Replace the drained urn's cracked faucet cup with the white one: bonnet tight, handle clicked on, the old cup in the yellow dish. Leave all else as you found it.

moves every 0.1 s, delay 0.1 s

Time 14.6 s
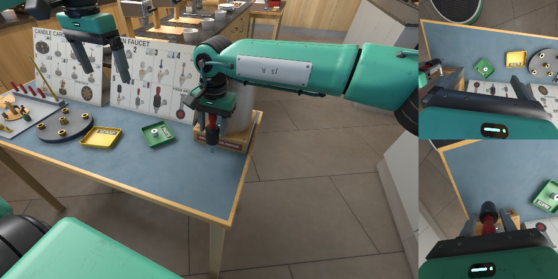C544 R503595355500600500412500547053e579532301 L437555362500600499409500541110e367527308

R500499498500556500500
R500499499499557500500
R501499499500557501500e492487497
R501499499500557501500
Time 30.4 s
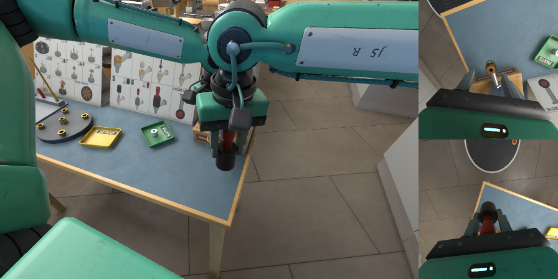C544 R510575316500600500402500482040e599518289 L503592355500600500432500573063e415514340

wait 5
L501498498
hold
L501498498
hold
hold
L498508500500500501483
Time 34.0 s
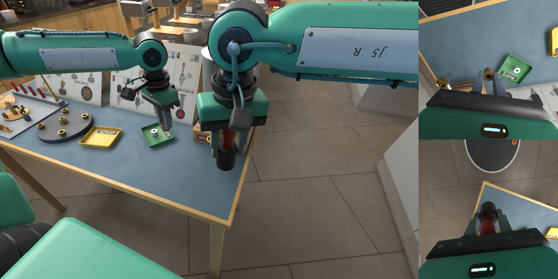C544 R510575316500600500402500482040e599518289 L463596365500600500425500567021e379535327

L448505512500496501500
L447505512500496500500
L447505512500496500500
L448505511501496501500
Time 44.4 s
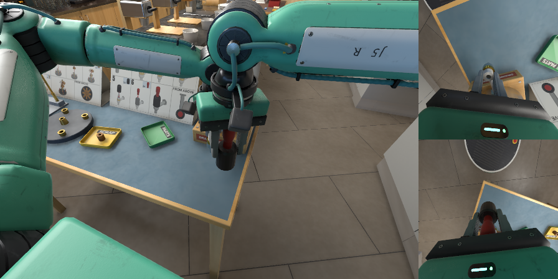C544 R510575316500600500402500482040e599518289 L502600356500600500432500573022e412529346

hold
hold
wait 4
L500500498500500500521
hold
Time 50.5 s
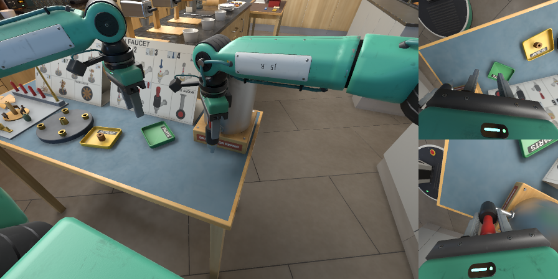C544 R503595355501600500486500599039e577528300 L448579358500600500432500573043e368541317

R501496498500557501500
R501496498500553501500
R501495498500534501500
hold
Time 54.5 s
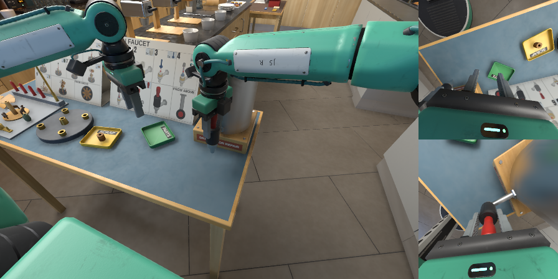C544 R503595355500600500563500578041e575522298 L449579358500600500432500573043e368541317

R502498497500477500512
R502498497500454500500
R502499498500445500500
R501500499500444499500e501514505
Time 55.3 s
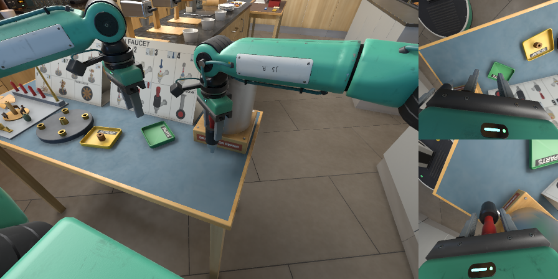C544 R503595355500600500445500584053e579530300 L448579358500600500432500573043e368542317

R501499499501443500500e500510503
R501499499500442499500
R500499499500443499500
R500499499501443500500
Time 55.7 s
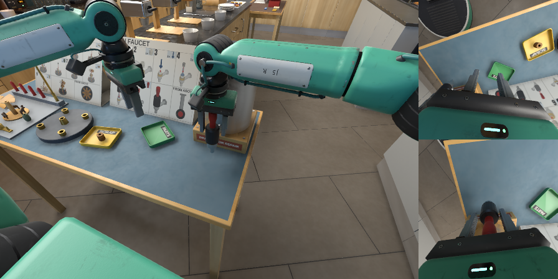C544 R503595355500600500401500515053e580534301 L448579358500600500432500573043e368541317

R501499498501444500500
R501499498500447500479
R501499498500467500500
R500499499500492500500
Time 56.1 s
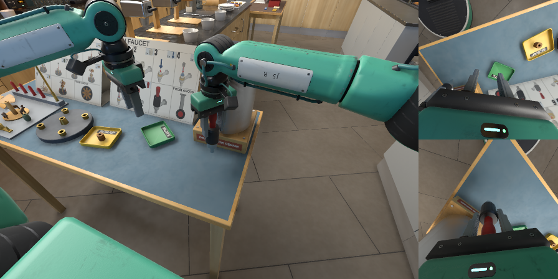C544 R503595355500600500419499442041e581538302 L448579358500600500432500573043e368541317

R500499499500521500500e496494500
R500500499500544500500
R501500499500555500500
R501500499500557500500
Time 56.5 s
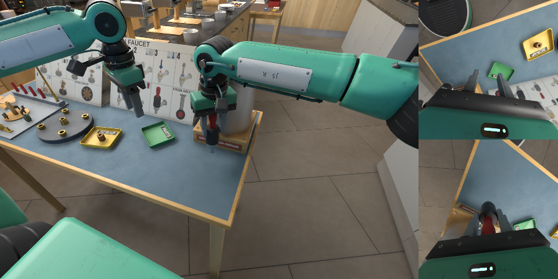C544 R503595355500600500403500476040e580537302 L448579358500600500432500573043e368542317

R501499499500557500500
R502499499500557500500
R502499499499557500500e494489498
R502499499499557501500
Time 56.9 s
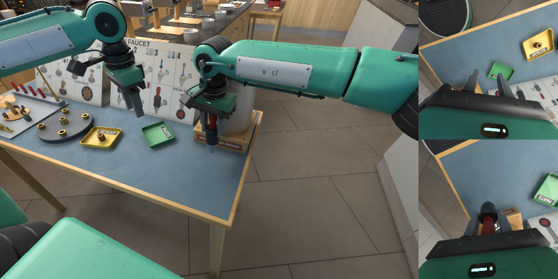C544 R503595355500600500417500556040e580534301 L449579358500600500432500573043e368541317

R502499499500557500500
R503499499500557500500
R503499498500557500500e494488497
R503499498499557500500
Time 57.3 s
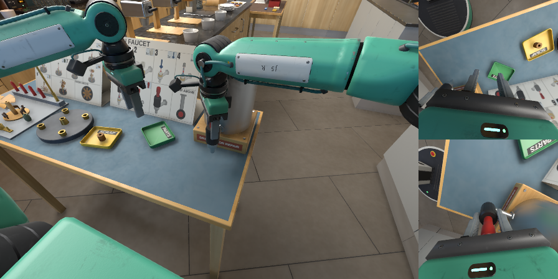C544 R503595355500600500486500599040e578529300 L449579358500600500432500573043e368541317

R503499498499556500500
R503499497499554500500
R503499497499534500500
hold
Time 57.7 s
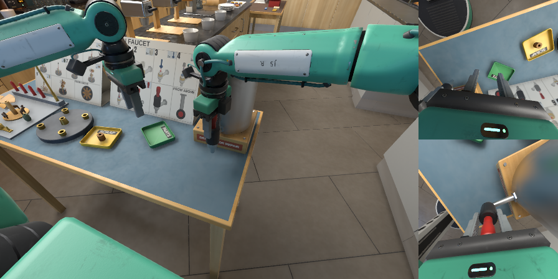C544 R503595355500600501560499580040e576523298 L449579358500600500432500573043e369541317

hold
hold
R503499496499477499513e499505502
R503499496499454499500e502511504
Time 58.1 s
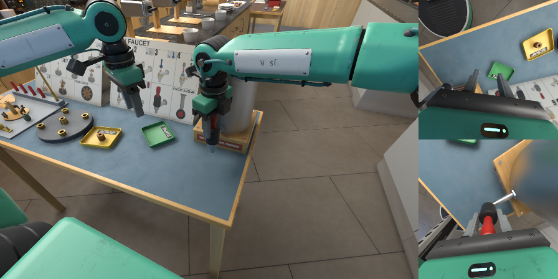C544 R503595355500600501561499580040e576523298 L449579358500600500432500573043e368541317

R502499497500443500500e504514505
R500499499500443500500
R499500499500443500500
R500499499500443500500
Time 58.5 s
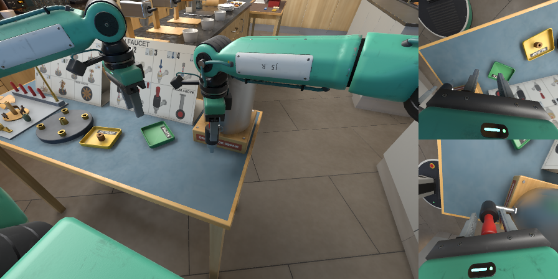C544 R503595355500600500484500599053e577527300 L448579358500600500432500573043e368541317

R501499499501443500500
R501499498501443499500
R500500498500443499500
R500499499500443500500e499510503
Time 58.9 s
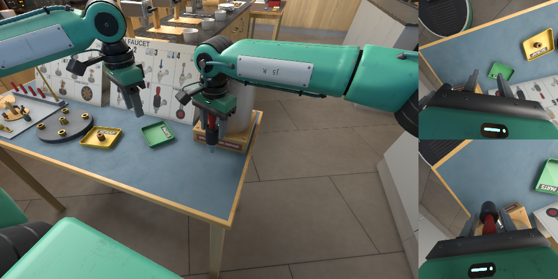C544 R503595355500600500416500554053e579533301 L448579358500600500432500573043e368541317

R500499499501444500500
R501499498501443500500
R501499498500443500500
R501499499500447500479
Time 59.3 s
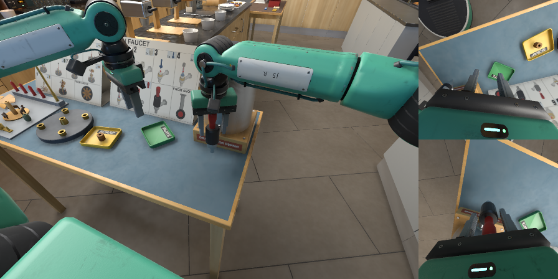C544 R503595355500600500404500474053e580537302 L448579358500600500432500573043e368541317

R501499499501467499500
R500499498501492499500
R501499499500522500500
R501499499500544500500e496492499
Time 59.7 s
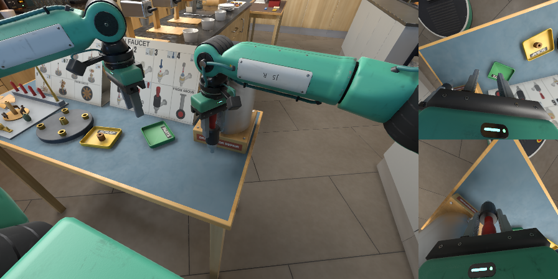C544 R503595355500600500418500443040e581539302 L448579358500600500432500573043e368541317

R501499499500555500500
R501499499500557500500
R501499499500557500500
R501499499500558500500
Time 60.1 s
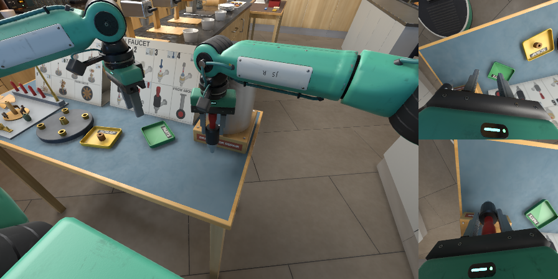C544 R503595355500600500401500517040e580536302 L448579358500600500432500573043e368541317

R502499499499558500500e495489498
R502499499499558501500
R502499498500558500500
R502499498500558500500
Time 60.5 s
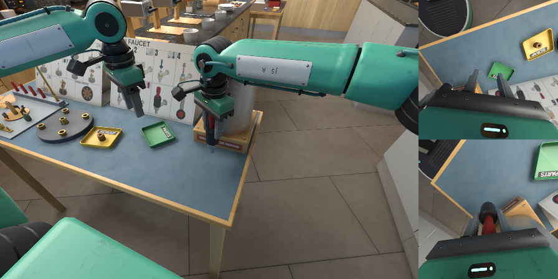C544 R503595355500600500446500584040e579531301 L449579358500600500432500573043e368541317

R502499498500558500500
R503499498500557500500e492487497
R503499498499557500500
R503499497499554500500
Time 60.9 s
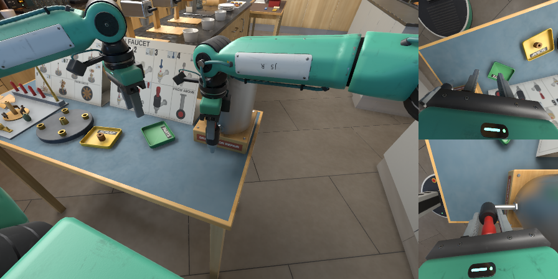C544 R503595355500600500528500596040e577526299 L449579358500600500432500573043e368541317

R503499497499534500500
hold
hold
hold
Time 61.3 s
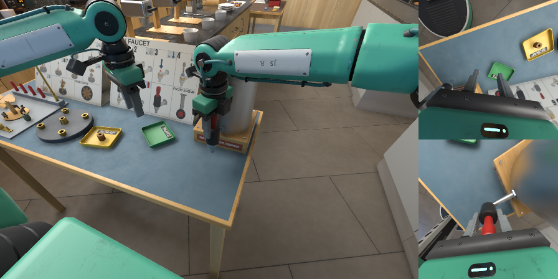C544 R503595355500600501563500578040e576523298 L449579358500600500432500573043e369541317

R502499496499477499513
R502499496500454499500
R502499497500444500500e503513505
R501499498500443500500
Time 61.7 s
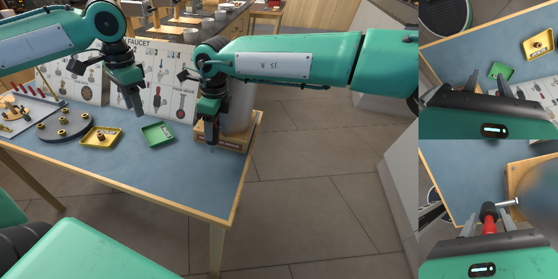C544 R503595355500600500525499597053e577525299 L449579358500600500432500573043e368541317

R500499499500443499500
R500500499500443499500
R500499499500444500500
R501499498500443500500
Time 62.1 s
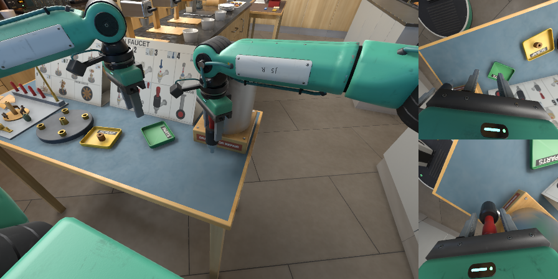C544 R503595355501600500445500583053e578530301 L448579358500600500432500573043e368542317

R501499499501443500500
R501500498501443500500e501508502
R500499499500443500500
R500499499500443499500
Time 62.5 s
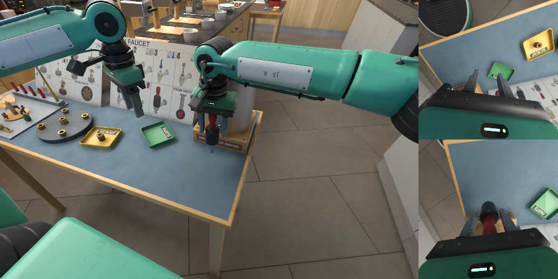C544 R503595355500600500401500515053e580535302 L448579358500600500432500573043e368541317

R500499499501444500500
R501499498501447500479
R501499498500467500500
R501499498500492500500
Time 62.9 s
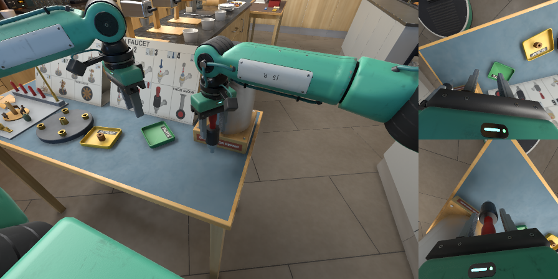C544 R503595355500600500419500441043e581539302 L448579358500600500432500573043e368541317

R500499499500522500500
R500499499500544500500
R501499499500555500500
R501499499499557500500e496490498
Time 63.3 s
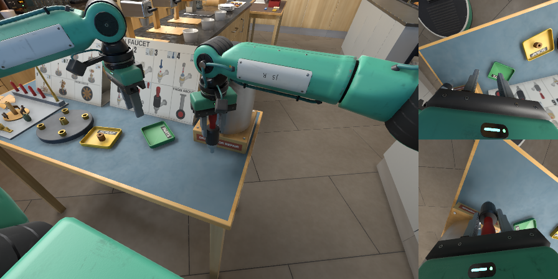C544 R503595355500600500403500476040e580538302 L448579358500600500432500573043e368541317

R501499499499557500500
R501499499500557500500
R502499499500557500500
R502499499500557500500
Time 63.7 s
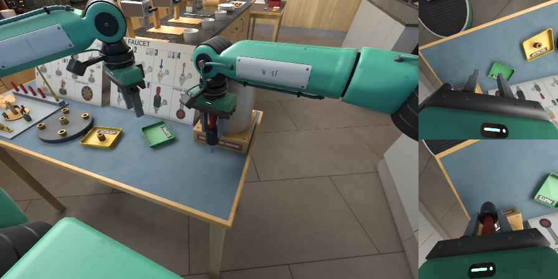C544 R503595355500600500417500556040e579534301 L449579358500600500432500573043e368541317

R502499499500557501500e495489498
R503499499500557501500
R503499498500557500500
R503499498500558500500
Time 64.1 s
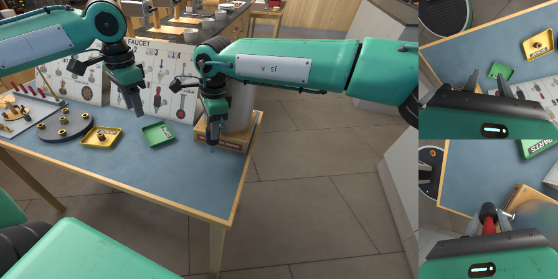C544 R503595355500600500486500599040e578529300 L449579358500600500432500573043e369541317

R503499498500557500500e493487497
R503499497499554500500
R503499497499533500500
R503499497499512500500
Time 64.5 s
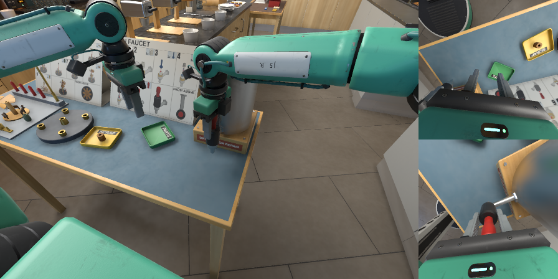C544 R503596355500600500560500580040e576524299 L449579358500600500432500573043e368541317

hold
hold
R503499496500477499513
R503499496500454499500
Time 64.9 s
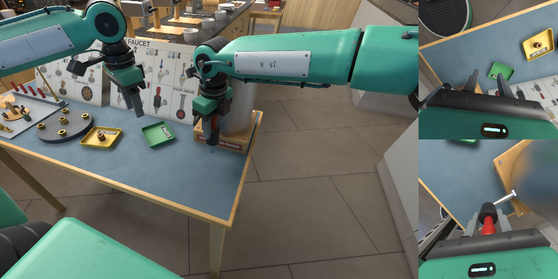C544 R503596355500600501561500580040e576523298 L449579358500600500432500573043e368541317

R502499498500444500500
R500499499500442500500
R499499499500443500500e500512504
R500499498500443499500
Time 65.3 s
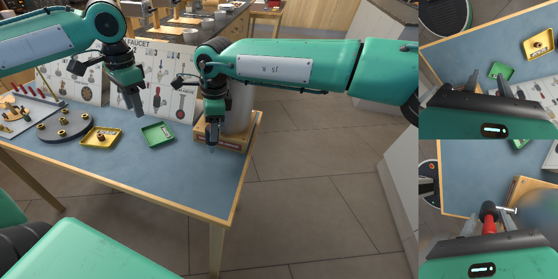C544 R503596355500600500483500599053e578529300 L448579358500600500432500573043e368541317

R500499498500443499500
R501499498500443500500
R501499499501443500500
R501500499501443500500
